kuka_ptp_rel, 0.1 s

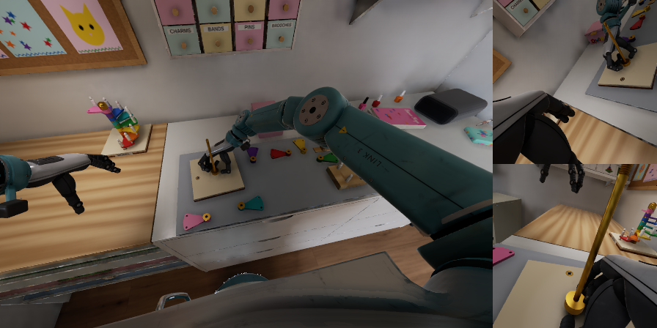R joints 91 -1 -144 43 13 53 109, 504 23 24, -42 18 -89, 31 95 5, 25, tips 17 19 106, 17 74 108, 6 43 75. L joints 66 84 -64 130 71 -55 25, 416 303 171, 0 0 -100, -91 42 0, 96, tips 15 12 123, 21 -106 124, 4 -106 125. Torso joints 338. Base. Head -12 52. Camera 131 -16 537, 60 -13 -79, -21 -98 0

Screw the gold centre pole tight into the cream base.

R: PTP_REL {A1 -1.79, A2 -1.50, A3 -0.18, A4 -4.80, A5 -0.78, A6 3.76, A7 -0.54}
R: GRIP(25.0)
L: PTP_REL {A1 0.02, A2 -0.05, A3 0.01, A4 0.02, A5 -0.05, A6 -0.07, A7 0.06}
